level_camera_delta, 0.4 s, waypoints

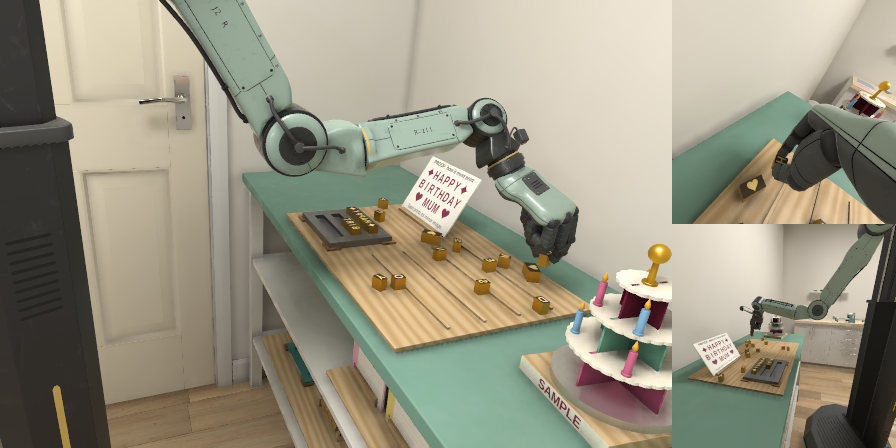R 403 365 821, 23 96 13, 58 -3 -81, 2, tips 19 40 148, 22 70 150, 8 53 77, -13 50 69. Base. Camera 452, 2 38 93, 100 -6 0

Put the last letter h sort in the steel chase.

R436495545499441501498t502509498i501491497m500500499r500502499 B500500500
